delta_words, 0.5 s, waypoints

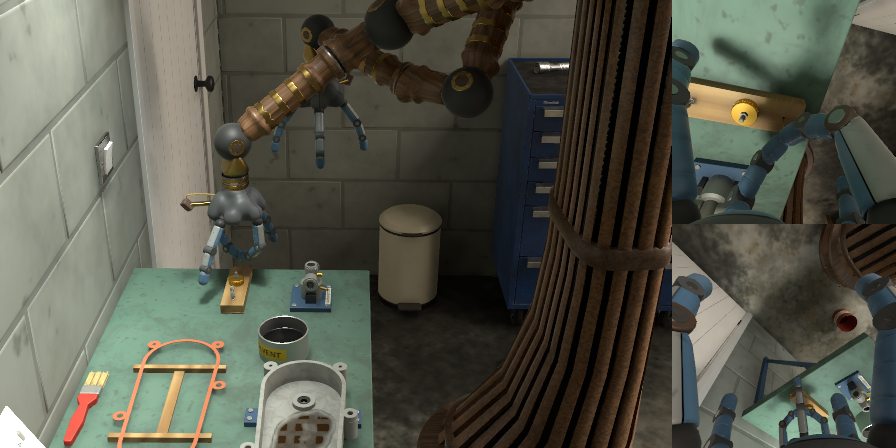R -42 768 1985, 0 100 0, 4 0 -100, 195, tips 0 -110 179, 109 0 179, 0 109 179, -109 0 179. L -221 937 1710, 0 100 0, -82 0 57, 0, tips 0 7 162, 121 0 174, 0 -8 163, -121 0 174. Camera 995, 0 45 90, 100 0 0

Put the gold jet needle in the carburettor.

R right 0 tipaway 0 L right 7 up 72 near 5 open 1t500497498m500503497r500500500
